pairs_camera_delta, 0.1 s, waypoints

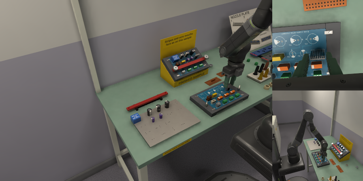R 519 -36 1023, 8 79 61, 88 -34 33, 38. Base. Camera 693, -8 -79 -61

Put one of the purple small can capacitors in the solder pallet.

position x=-18 y=-21 z=-25 rotation rx=+0.3 ry=-0.1 rz=+0.1 | base forward=+0 left=+0 turn_left=+0.0
